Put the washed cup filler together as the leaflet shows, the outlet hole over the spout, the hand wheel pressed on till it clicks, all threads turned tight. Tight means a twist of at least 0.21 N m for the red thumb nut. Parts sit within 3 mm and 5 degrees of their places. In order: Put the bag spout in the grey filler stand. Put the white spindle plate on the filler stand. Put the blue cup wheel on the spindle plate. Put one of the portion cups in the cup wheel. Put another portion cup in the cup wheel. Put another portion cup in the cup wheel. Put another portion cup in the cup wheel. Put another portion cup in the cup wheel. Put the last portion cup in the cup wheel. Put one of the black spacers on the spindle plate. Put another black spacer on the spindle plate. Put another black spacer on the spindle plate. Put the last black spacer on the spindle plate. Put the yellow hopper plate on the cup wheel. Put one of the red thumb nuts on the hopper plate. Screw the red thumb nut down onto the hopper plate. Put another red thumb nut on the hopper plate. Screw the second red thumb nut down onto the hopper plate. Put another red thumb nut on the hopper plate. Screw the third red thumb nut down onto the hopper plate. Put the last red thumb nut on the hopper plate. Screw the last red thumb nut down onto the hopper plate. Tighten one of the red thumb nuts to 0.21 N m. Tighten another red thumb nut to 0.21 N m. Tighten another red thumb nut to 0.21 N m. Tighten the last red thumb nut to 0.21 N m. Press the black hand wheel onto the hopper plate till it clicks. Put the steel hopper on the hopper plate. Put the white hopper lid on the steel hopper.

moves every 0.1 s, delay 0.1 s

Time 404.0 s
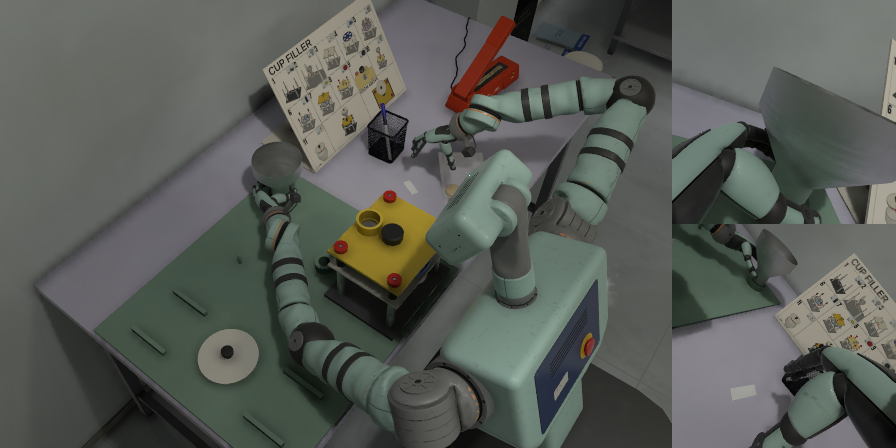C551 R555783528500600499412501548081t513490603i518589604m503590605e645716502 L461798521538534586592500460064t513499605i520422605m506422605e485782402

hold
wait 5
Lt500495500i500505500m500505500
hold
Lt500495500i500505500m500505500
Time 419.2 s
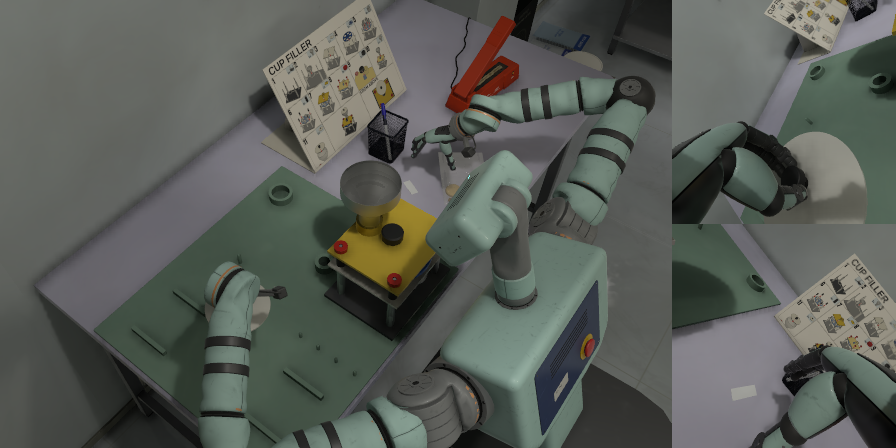C551 R555783527501600499412501548081t513490603i518589604m503590605e645716502 L450761419499600500537500407018t513476604i520446605m505446605e461741327

L529457520
L531459521
L531461522
L533463523
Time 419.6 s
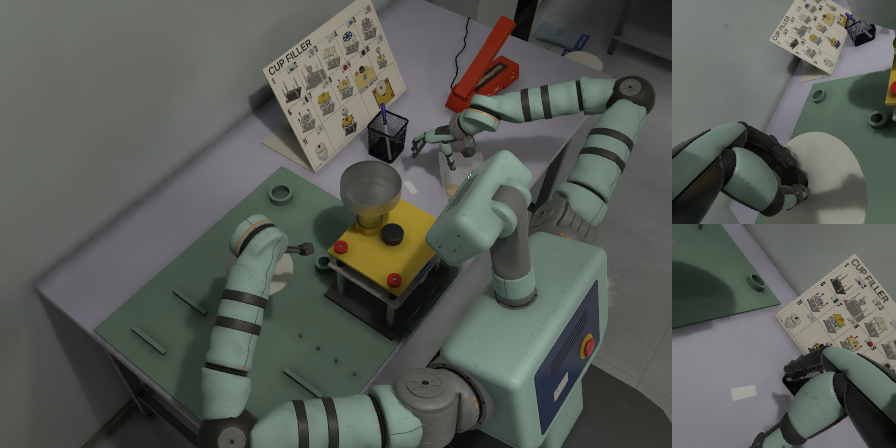C551 R555783527501600499412501548081t513490603i518589604m503590605e645716502 L463743428500600500537500407018t513476604i520446605m505446605e458731340

L535465524
L536467525
L536469526
L538471527e513476540
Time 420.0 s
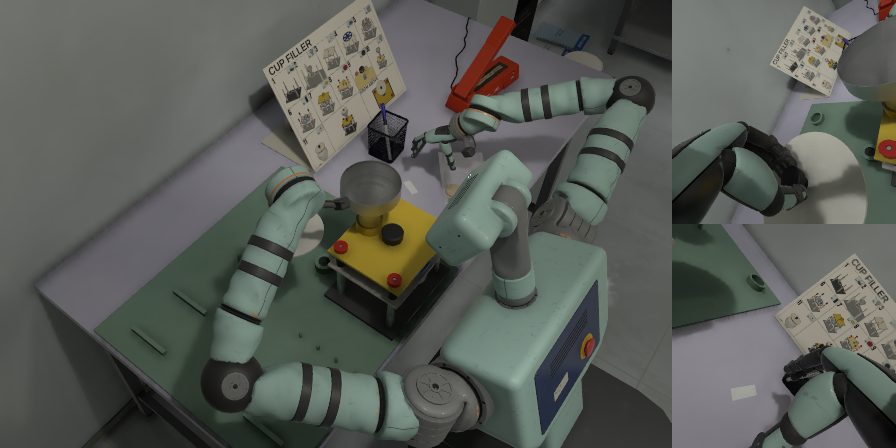C551 R555783528501600499412501548081t513490603i518589604m503590605e645716502 L478728439500600499537500407018t513476604i520446605m505446605e460718357

L539474527e516478540
L540477528e519479538
L541482528e521482537
L540490528
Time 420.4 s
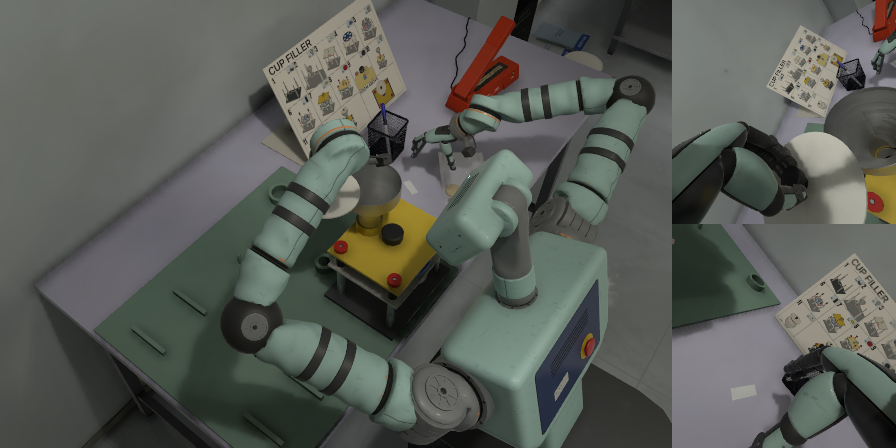C551 R555783528501600499412501548081t513490603i518589604m503590605e645716502 L495717451500600499537499407018t513476604i520446605m505446605e468707374

L538498526
L530508520
L520516513
L510518506
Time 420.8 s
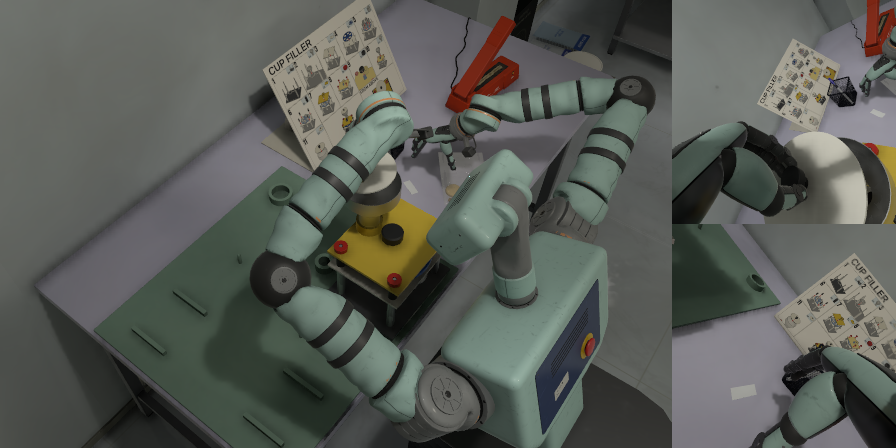C551 R555783528500600499412501548081t513490603i518589604m503590605e645716502 L511716463499600499537499407018t513476604i520446605m505446605e477701387

L503515501
L501508499
hold
hold
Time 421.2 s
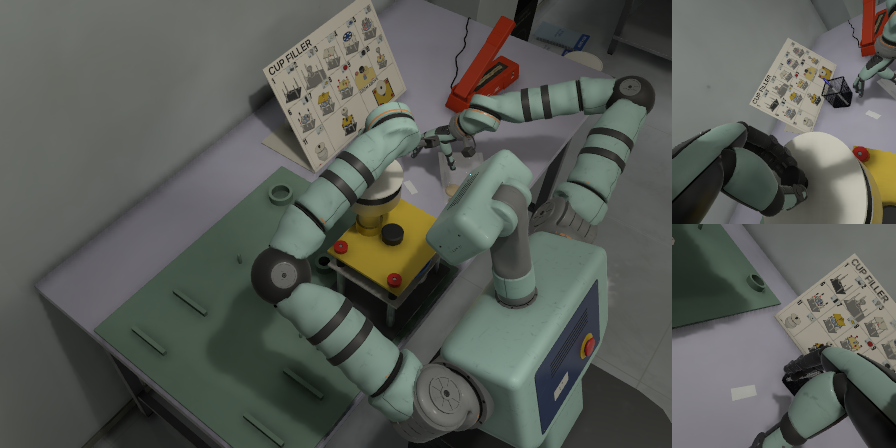C551 R555783528500600499412501548081t513490603i518589604m503590605e645716502 L514723465500600500537500407018t513476604i520446605m505446605e477704390

hold
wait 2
L499498497
hold
hold
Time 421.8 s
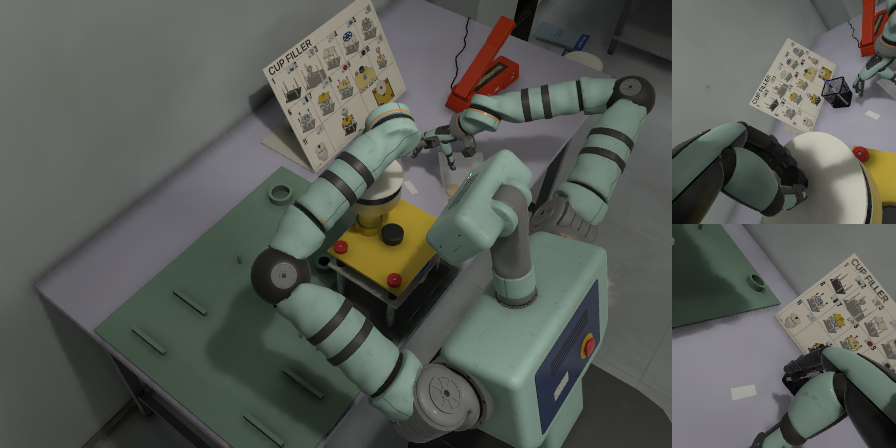C551 R555783528500600499412501548081t513490603i518589604m503590605e645716502 L514723465500600500537500407018t513476604i520446605m505446605e476704389

hold
L501499498501500499500
L501500498
L501501499501500498500
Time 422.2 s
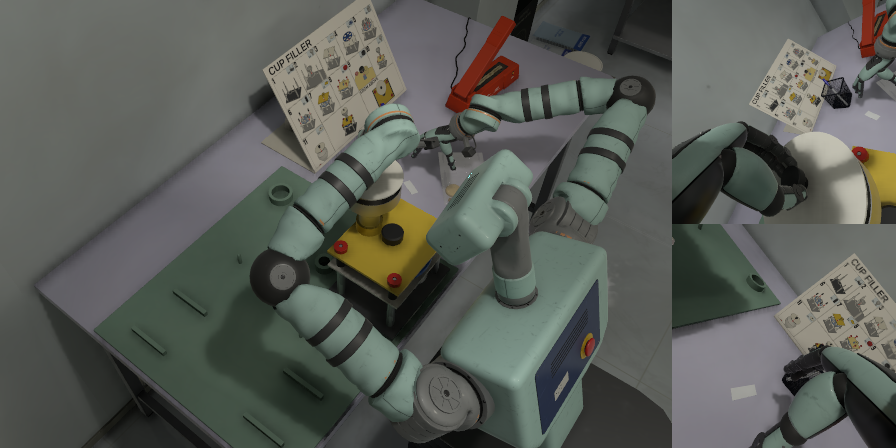C551 R555783528500600499412501548081t513490603i518589604m503590605e645716502 L514723465500600501536500407018t513476604i520446605m505446605e476704389

L501502499
L500503498500500500500
L500503498
L501503498
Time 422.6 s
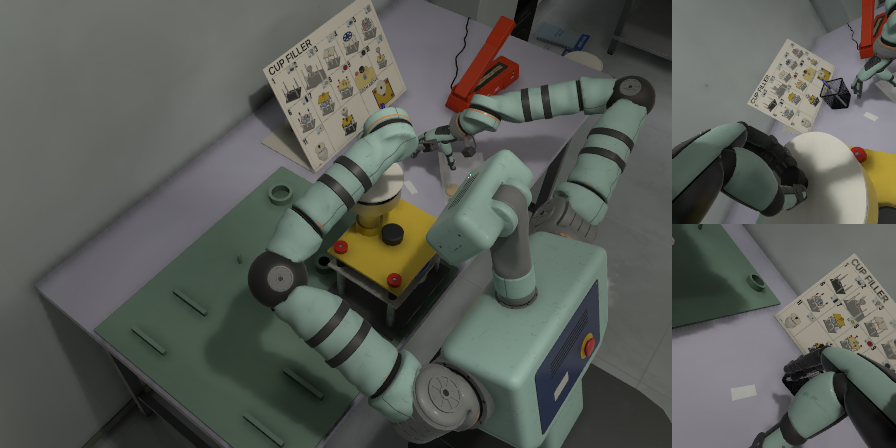C551 R555783528500600499412501548081t513490603i518589604m503590605e645716502 L514725465502600501536500407018t513476604i520446605m505446605e475706389

L501503498
L500503498
L500503499
L500502499
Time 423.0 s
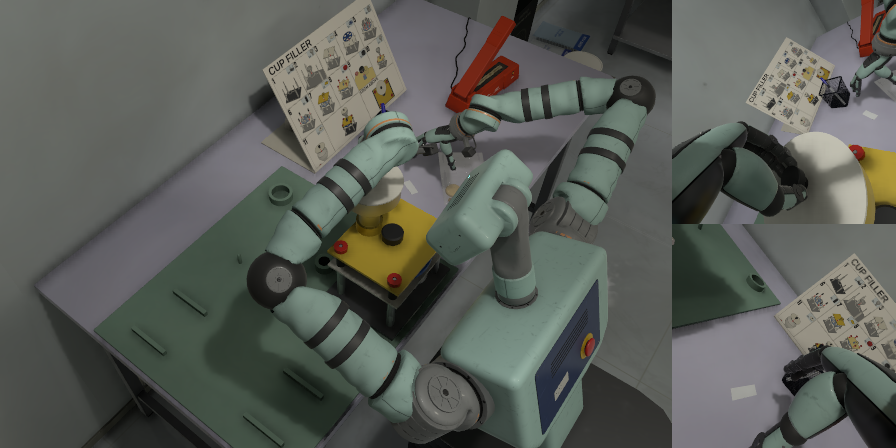C551 R555783528500600499412501548081t513490603i518589604m503590605e645716502 L514727465502600501537500407018t513476604i520446605m505446605e475707389

Lt500482494i498511496
hold
hold
Lt500491498i500505499m500505499
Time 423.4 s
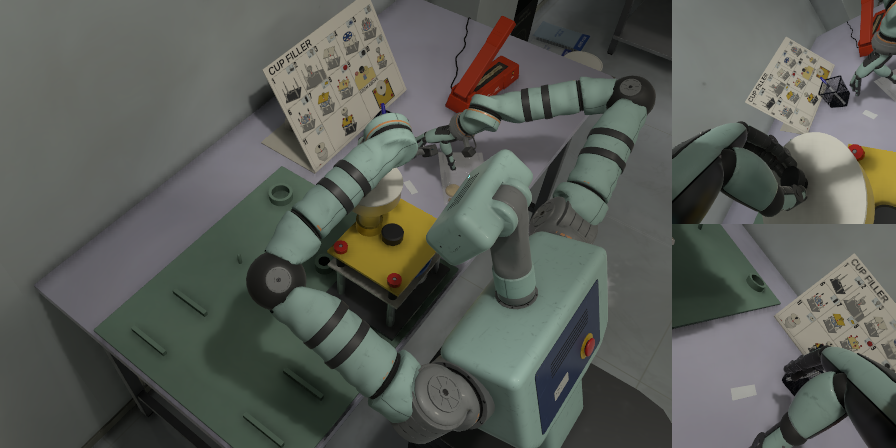C551 R555783528500600499412501548081t513490603i518589604m503590605e645716502 L514728465502600501536500407018t513476604i519447605m504446605e475707389

Lt501500500i501500500m500501500
Lt501501500i500499500m500499500
Lt500501500i500498500m500498500
Lt500501500i499498500m500498500
Lt500502500i500497500m500497500
Lt500508500i500491500m500492500
hold
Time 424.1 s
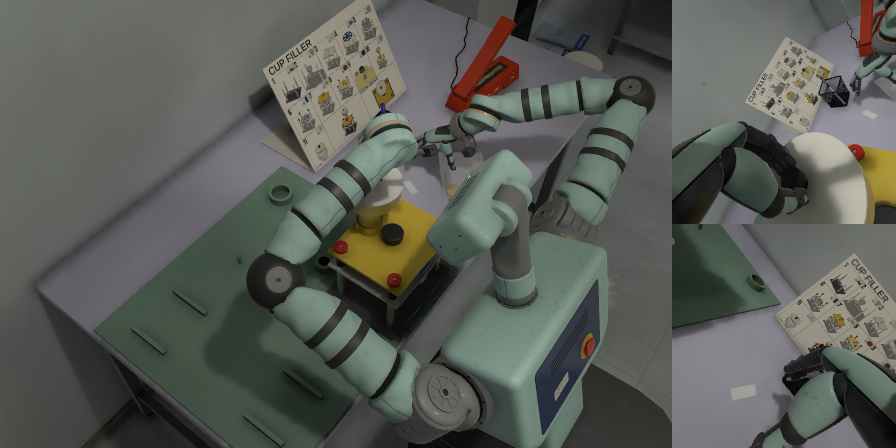C551 R555783528500600499412501548081t513490603i518589604m503590605e645716502 L514728465502600501536500407025t513480605i520443605m505442606e475707389

Lt500505500m501494500
hold
hold
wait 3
L500494497
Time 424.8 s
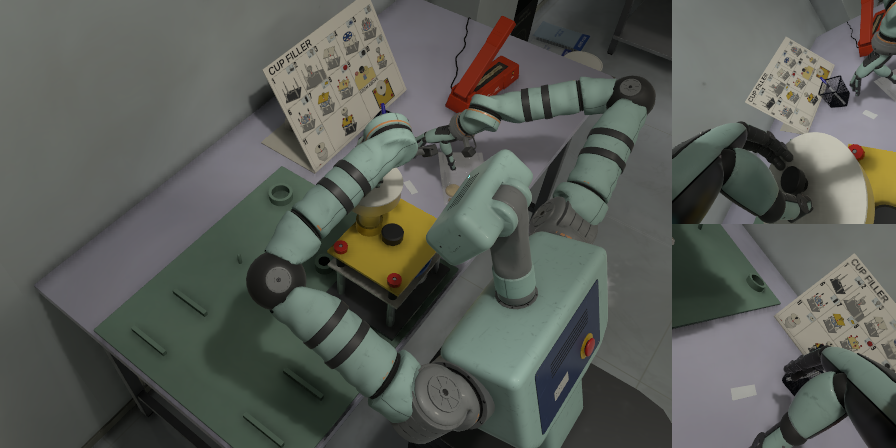C551 R555783528500600499412501548081t513490603i518589604m503590605e645716502 L514728465502600501536500407038t513486605i520435605m505435606e475707389

L499486496
L494482491
L486483484e494499488
L478489475e486505478
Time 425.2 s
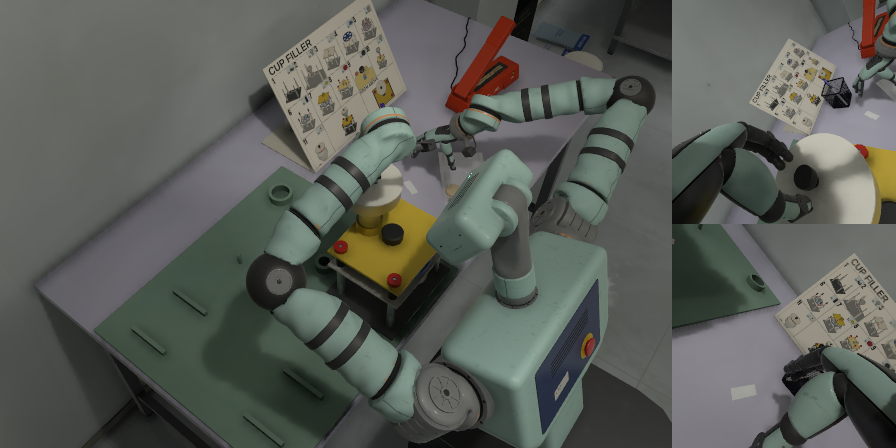C551 R555783528500600499412501548081t513490603i518589604m503590605e645716502 L512722463502600501536500407038t513486605i520435605m505435606e475705387

L471497467e480511469
L466504462
L465508461
L466511461
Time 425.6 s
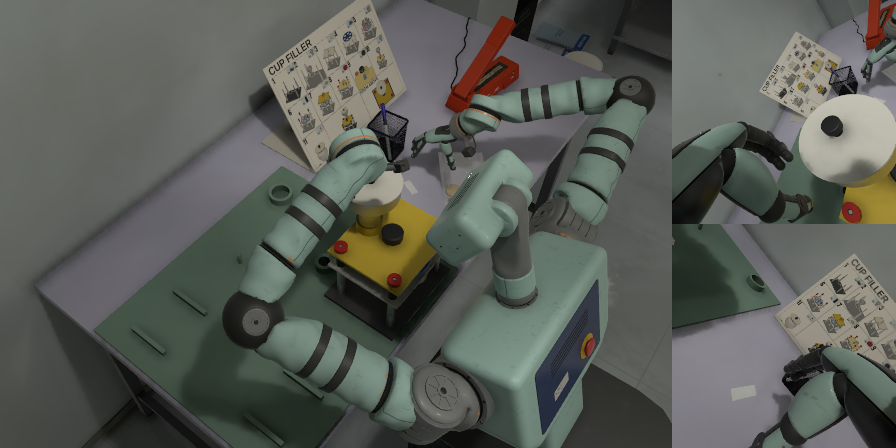C551 R555783528500600499412501548081t513490603i518589604m503590605e645716502 L498723449502600502536501407038t513486605i520435605m505435606e467709374

L467513462
L466515463
L466517462e492525456
L467518462e496525456
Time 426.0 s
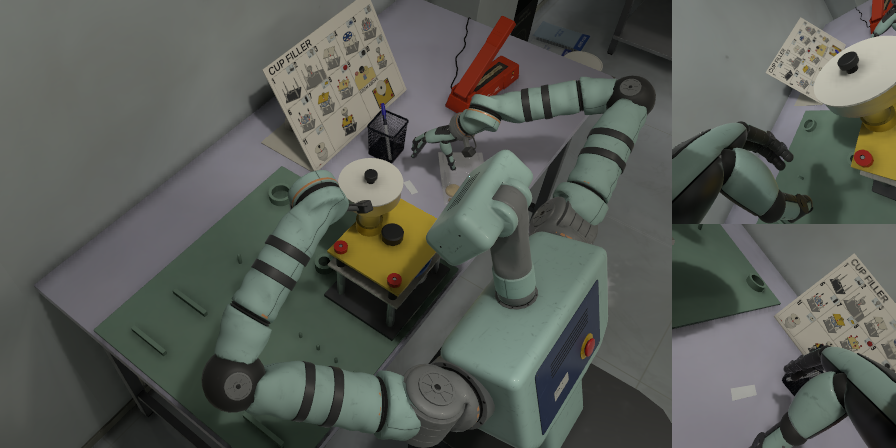C551 R555783528500600499412501548081t513490603i518589604m503590605e645716502 L483729433502600502536501407038t513486605i520435605m505435606e460717353

L467518463
L467519464
L467520464
L469521465
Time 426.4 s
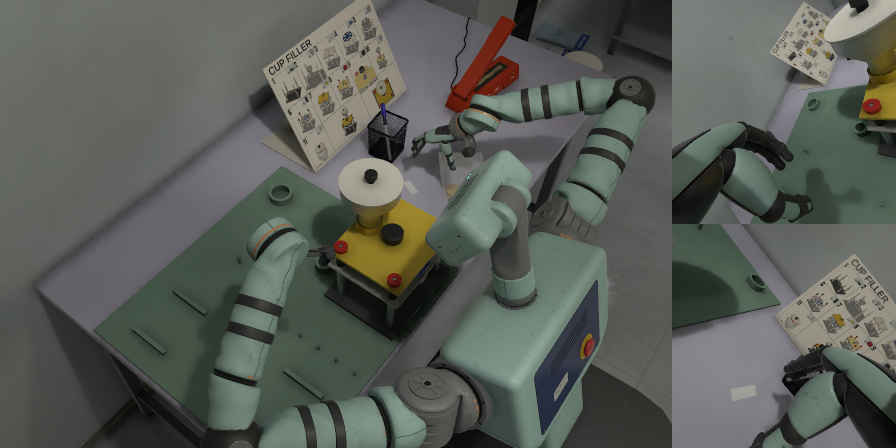C551 R555783527500600499412501548081t513490603i518589604m503590605e645716502 L469738417502600502536501407038t513486605i520435605m505435606e461727332

L472520468
L478517474
L485513482
L491508490
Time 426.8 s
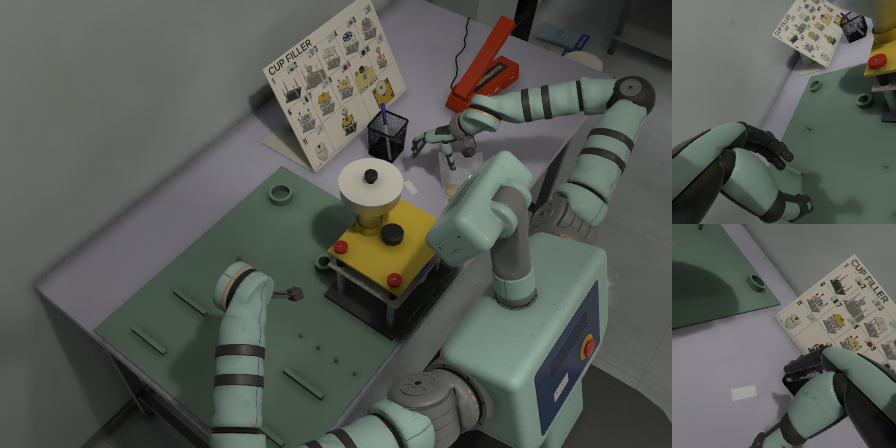C551 R555783527500600499412501548081t513490603i518589604m503590605e645716502 L457747405502600501536501407038t513486605i520435605m505435606e469728314

L497503496
hold
hold
hold
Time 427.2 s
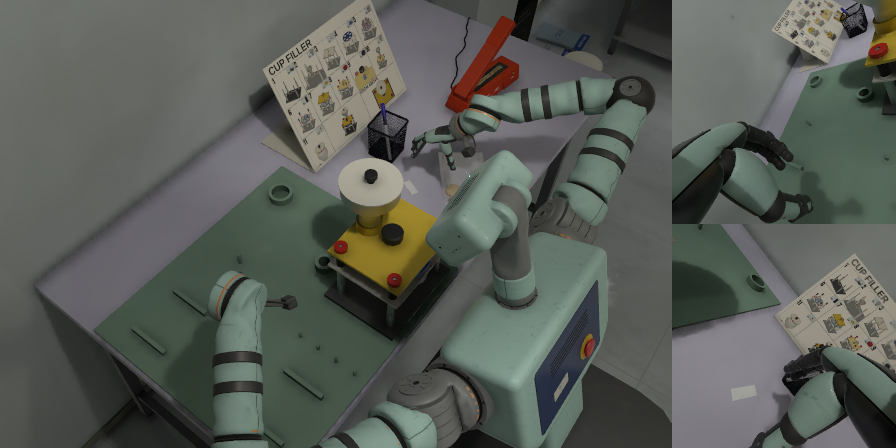C551 R555783527500600499412501548081t513490603i518589604m503590605e645716502 L455748403502600501536500407038t513486605i520435605m505435606e471727311

hold
hold
hold
hold
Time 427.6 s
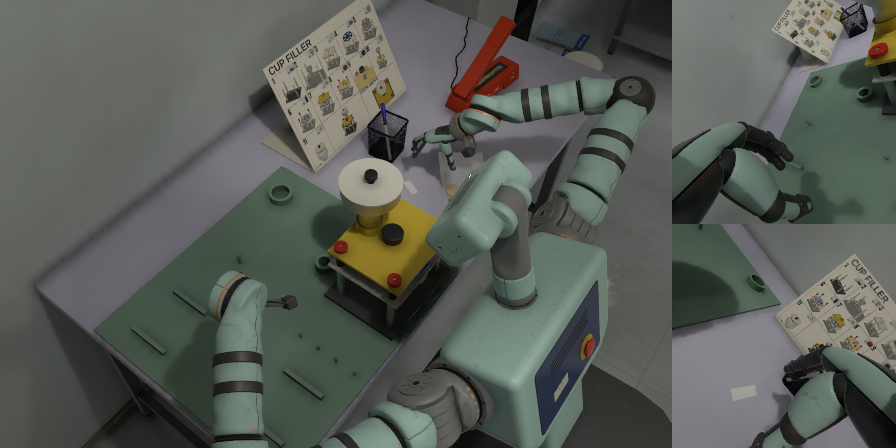C551 R555783527500600499412501548081t513490603i518589604m503590605e645716502 L455748403502600501536500407038t513486605i520435605m505435606e471728311

hold
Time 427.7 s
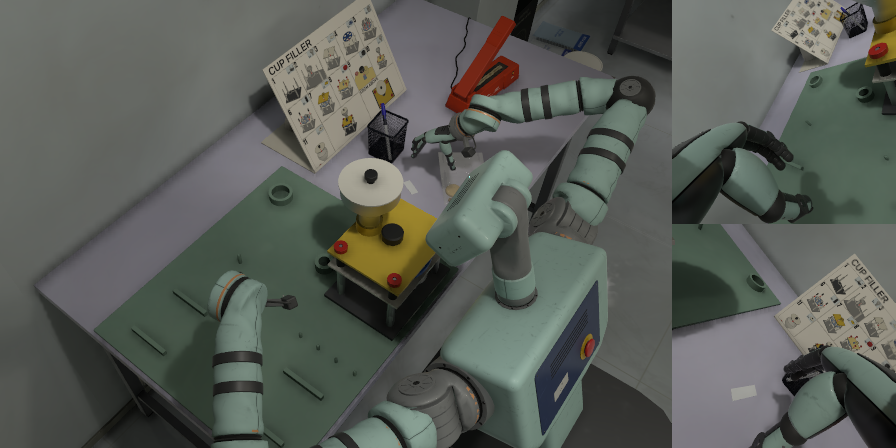C551 R555783527500600499412501548081t513490603i518589604m503590605e645716502 L455748403502600501536500407038t513486605i520435605m505435606e471728311

hold
hold
hold
L501499499
done
